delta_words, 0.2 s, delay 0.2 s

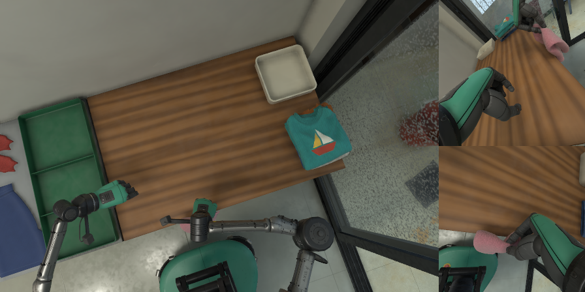R -66 1067 -78, -4 90 -44, 10 44 89, 0, tips 9 34 125, 17 50 125, 7 45 63, -10 43 56, -22 42 51. L -314 1053 -4, 15 99 6, -90 16 -40, 18, tips 15 -24 124, 15 -70 125, 7 -43 74, -10 -41 66, -22 -39 60. Base. Camera 1164, 0 99 17, 100 0 0

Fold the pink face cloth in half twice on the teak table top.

R left 6 down 13 away 41 cw 5t507515496i502488496m500500500r500500500l501499501 L close 1t500499500i500501500m500500500r500500499l500500500 B500500500
